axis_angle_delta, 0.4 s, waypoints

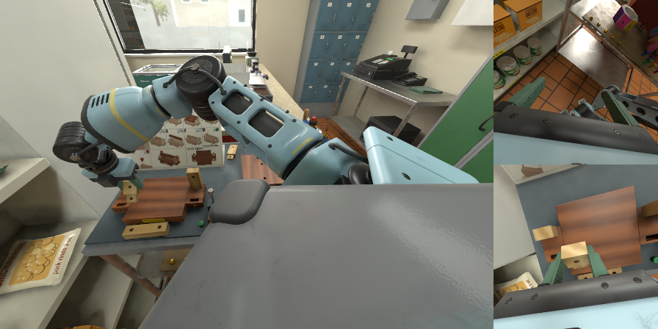R 627 -262 949, 13 -24 -96, -88 -48 0, 41. L 188 209 716, 47 -57 -67, -63 -75 20, 110. Base. Head -66 40. Camera 137 -78 1347, 31 -70 -64, -92 -40 0

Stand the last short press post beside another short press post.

right position: 3.7 2.7 0.5; rotation: -0.88 -0.48 0.00 31.0; gripper: 3.1
left position: 0.1 0.0 0.0
base: 0.0 0.0 0.0
head: 0.3 0.0
